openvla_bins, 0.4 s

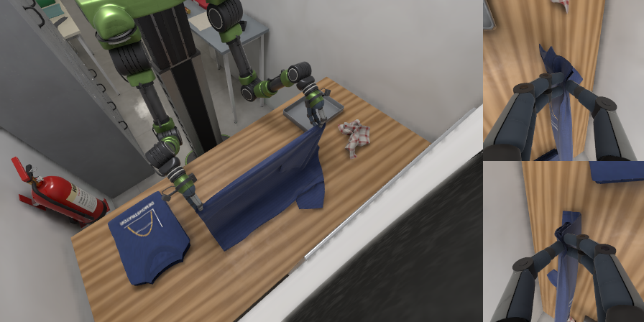R -158 169 834, 33 76 56, -60 -29 75, 0, tips 0 -7 145, 12 9 146, -12 10 146. L 340 -164 989, 34 76 56, 37 43 -82, 0, tips 0 10 145, 12 -8 147, -12 -7 146. Base. Camera 1049, -8 -52 -85

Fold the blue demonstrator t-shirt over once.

111 124 173 139 120 132 0 128 128 128 128 128 128 128 128 128 111 123 174 139 121 132 0 128 128 128 128 128 128 128 128 128 128 128 128
